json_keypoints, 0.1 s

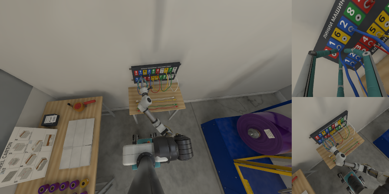R 691 -17 282, 99 10 -10, -10 -4 -99, 27, tips 0 -18 199, 17 12 200, -17 12 201. Base. Camera 45 -9 1137, 44 -4 -90, -9 -100 0
{"arm": {"points": [572.4, -28.5, 294.4, 693.6, -16.1, 305.2, 688.9, -17.8, 258.9], "thumb": [0.0, -17.8, 199.2], "index": [16.8, 11.6, 200.4], "middle": [-17.3, 11.5, 200.6]}, "base": [0.0, 0.0, 0.000]}

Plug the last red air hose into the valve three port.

{"arm": {"points": [509.5, -33.4, 308.2, 630.1, -17.9, 315.9, 625.6, -20.1, 274.0], "thumb": [0.0, -17.3, 199.7], "index": [14.9, 8.7, 199.3], "middle": [-14.9, 9.1, 199.5]}, "base": [0.1, 0.2, 0.000]}
